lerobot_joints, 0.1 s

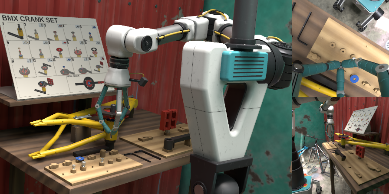R joints 106 23 -99 127 96 -80 3, 426 41 115, 0 0 -100, -17 99 0, 5, tips 0 -7 199, 8 5 199, -9 6 199. Torso joints 306. Base. Camera -675 800 531, 76 -61 -22, -60 -79 11
{"j1.pos": 105.8, "j2.pos": 22.8, "j3.pos": -98.8, "j4.pos": 126.7, "j5.pos": 95.9, "j6.pos": -80.2, "j7.pos": 2.7, "grip.pos": 3, "thumb_x.pos": 0.0, "thumb_y.pos": -6.9, "thumb_z.pos": 199.3, "index_x.pos": 7.8, "index_y.pos": 4.5, "index_z.pos": 199.3, "middle_x.pos": -9.1, "middle_y.pos": 5.5, "middle_z.pos": 198.9, "t1.pos": 305.9, "forward.pos": 0.0, "left.pos": 0.0, "turn_left.pos": 0.0}

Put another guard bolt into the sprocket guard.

{"j1.pos": 107.8, "j2.pos": 23.6, "j3.pos": -94.6, "j4.pos": 122.2, "j5.pos": 101.4, "j6.pos": -84.4, "j7.pos": -32.1, "grip.pos": 0, "thumb_x.pos": 0.0, "thumb_y.pos": -2.2, "thumb_z.pos": 197.6, "index_x.pos": 1.6, "index_y.pos": -0.3, "index_z.pos": 197.1, "middle_x.pos": -2.2, "middle_y.pos": 1.5, "middle_z.pos": 196.9, "t1.pos": 306.7, "forward.pos": 0.0, "left.pos": 0.0, "turn_left.pos": 0.0}
